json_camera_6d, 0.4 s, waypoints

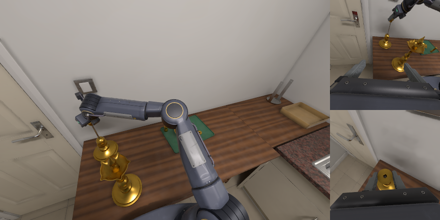R -391 57 662, -51 35 79, 58 -54 61, 41. L -366 311 296, -5 -9 99, 98 -18 4, 110. Base. Head -19 41. Camera 1597, 0 -75 -66
{"right": {"position": [-0.391, 0.057, 0.662], "rotation": [-0.634, -0.770, -0.073, 0.581, -0.536, 0.612], "gripper": 0.041}, "left": {"position": [-0.366, 0.311, 0.296], "rotation": [-0.171, -0.981, -0.096, 0.984, -0.175, 0.037], "gripper": 0.110}, "base": [0.000, 0.000, 0.000], "head": [-0.329, 0.722]}

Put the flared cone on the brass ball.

{"right": {"position": [-0.391, 0.063, 0.667], "rotation": [-0.633, -0.771, -0.074, 0.582, -0.536, 0.611], "gripper": 0.031}, "left": {"position": [-0.365, 0.311, 0.296], "rotation": [-0.170, -0.981, -0.097, 0.984, -0.174, 0.038], "gripper": 0.110}, "base": [0.000, 0.000, 0.000], "head": [-0.328, 0.722]}
